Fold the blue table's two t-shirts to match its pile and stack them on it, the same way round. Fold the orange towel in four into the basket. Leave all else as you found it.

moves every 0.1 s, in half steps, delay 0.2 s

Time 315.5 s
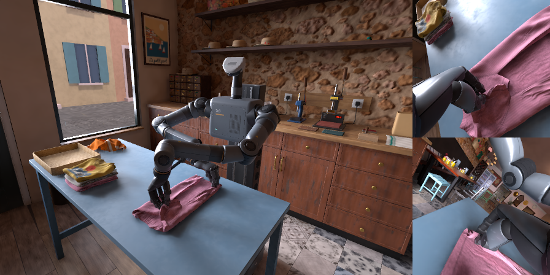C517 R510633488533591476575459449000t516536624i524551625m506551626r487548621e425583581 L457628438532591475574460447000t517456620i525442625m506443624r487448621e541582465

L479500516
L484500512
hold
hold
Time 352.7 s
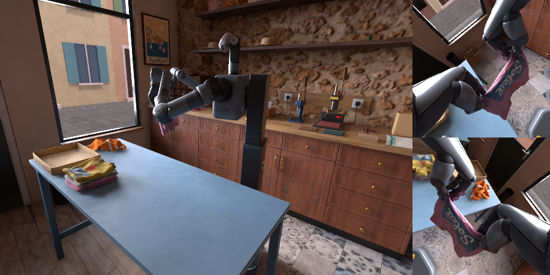C517 R434557649526595485405528510002t515534623i524552625m506552627r487549622e517548689 L420556620526596486563472427002t518464624i524445626m506447626r487452621e438554534

R500498500 B500500458
Rm500485492 B500500464
B500500470
B500500477
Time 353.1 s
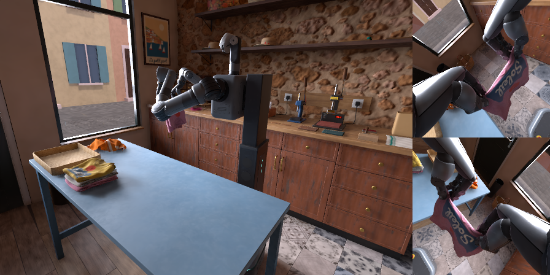C517 R445557664524595482407528523002t515534623i524552625m506552627r487549622e532548691 L427556636524596483552472419002t518464624i524445626m506447625r487452621e434554549

B500500483
R500500500 L495500494 B500500490
B501500496
L496500495 B505500500
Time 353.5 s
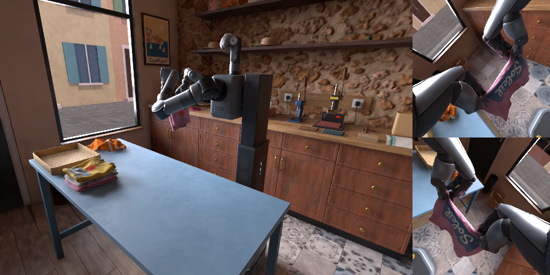C517 R451557669523595481408528528002t515534623i524552625m506552627r487549622e539548692 L431556643523596482548472417002t518464624i524445626m506447625r487452621e433554555

R501498502 L498500497 B513500501
B523500501
B532500500
B539500500
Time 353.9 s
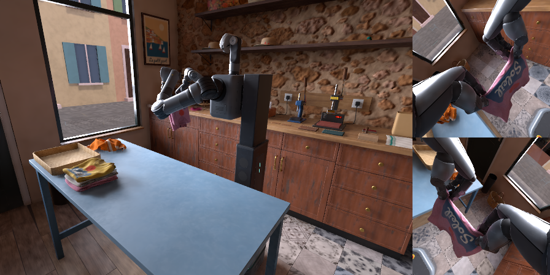C517 R447557671523595481408528528002t514534623i524552625m506552627r487549622e535548695 L427555645523596482548473416002t518464624i524445626m506447625r487452621e429554558

B546500500
B552500500
B556500499
B560500499
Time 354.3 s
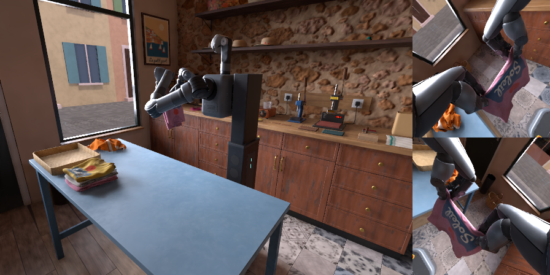C517 R431557684523595481408528528002t514534623i524552625m506552627r487549622e519548707 L411556658523596482548473417002t518464624i524445626m506447625r487452621e413554570

B563500499
B564500500
B563500500
B562500500
